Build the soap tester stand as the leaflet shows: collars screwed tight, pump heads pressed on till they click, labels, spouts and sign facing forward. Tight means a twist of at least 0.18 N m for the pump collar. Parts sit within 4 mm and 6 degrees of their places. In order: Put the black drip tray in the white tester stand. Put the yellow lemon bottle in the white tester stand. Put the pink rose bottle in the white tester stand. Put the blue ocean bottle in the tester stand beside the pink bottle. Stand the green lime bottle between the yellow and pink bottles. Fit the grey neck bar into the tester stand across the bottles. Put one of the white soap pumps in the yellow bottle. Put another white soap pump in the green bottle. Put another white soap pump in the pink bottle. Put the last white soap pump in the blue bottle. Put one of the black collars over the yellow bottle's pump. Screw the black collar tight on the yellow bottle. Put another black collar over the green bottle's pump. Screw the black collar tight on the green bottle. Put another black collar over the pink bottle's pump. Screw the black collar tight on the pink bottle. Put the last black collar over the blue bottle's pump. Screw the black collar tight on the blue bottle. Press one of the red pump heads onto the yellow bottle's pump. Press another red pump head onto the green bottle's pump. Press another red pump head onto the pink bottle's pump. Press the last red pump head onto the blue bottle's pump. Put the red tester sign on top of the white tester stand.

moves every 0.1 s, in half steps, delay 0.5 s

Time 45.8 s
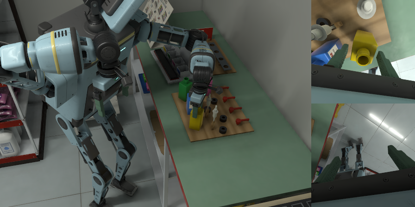C542 R466667436500600499445500417110e390616420 L548747508501600499459499409067e550696586

L500500500500500500460
L500500500500500500460
L500500500500500500460
L500498500500500500490
L500482500500500500490
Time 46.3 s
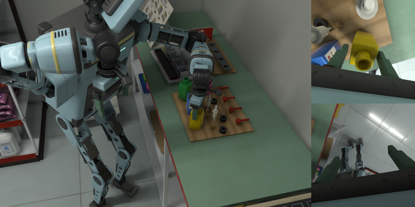C542 R466667436500600499445500417110e390616420 L548749508501600499459499409067e550698587

L500458500500500500490
L500428500
L500404500
L500390506499496502500e511442500
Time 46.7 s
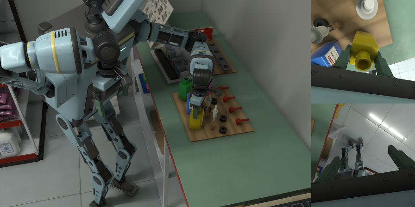C542 R466667436500600499445500417110e390616420 L548749508501600499459499409051e550698587

L496392520499490502500e509426515
L495412550500480500500e502442542
L491438579500470500500e495474565
L487470605501460503500e486494596
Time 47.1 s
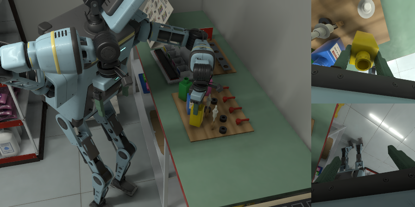C542 R466667436500600499445500417110e390616420 L548740508501600499459499409051e551694586

L485490621501452503500e473496617
L484498628502450501500e458492628
L484500628502450501500
L482500627501450503500
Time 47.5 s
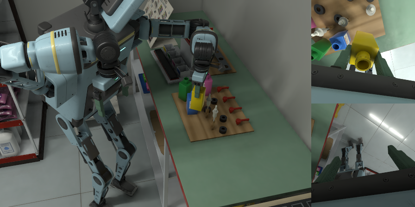C542 R466667436500600499445500417110e390616420 L547717514501600498466499406051e552681590

L482502627501448503500
L482500627500448500500
L480500626500450500500
L479500625502450501500
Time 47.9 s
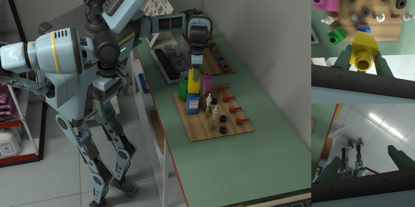C542 R466667436500600499445500417110e390616420 L544713539501600498499498400051e546680614

L479500625502450501500e360472583
L480500626502450501500e353478567
L480502626500450500500e353480547
L479508625500450500500e357484532
